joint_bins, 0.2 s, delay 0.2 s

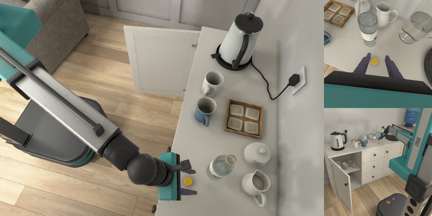R joints 22 84 265 24 -57 -44, 925 -250 874, 56 14 -82, 24 -97 0, 56. Torso joints 653. Camera 840 -374 1612, -10 45 -89, 97 26 2

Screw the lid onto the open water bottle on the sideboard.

128 126 128 128 130 128 111 128
